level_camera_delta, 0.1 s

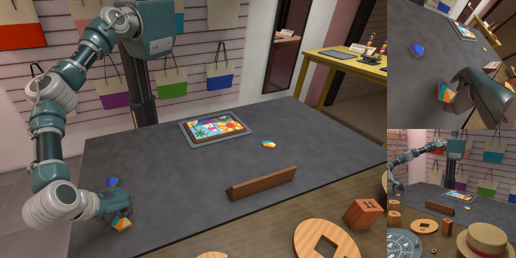R -232 524 320, 0 100 0, 60 0 80, 36, tips 15 11 125, 15 82 126, 6 43 74, -10 40 66, -21 39 59. Base. Camera 562, -2 58 82, 100 3 0

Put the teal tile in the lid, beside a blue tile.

R500504499500500500493t500505500i500495500m500500500r500500500l500501500 B500500500
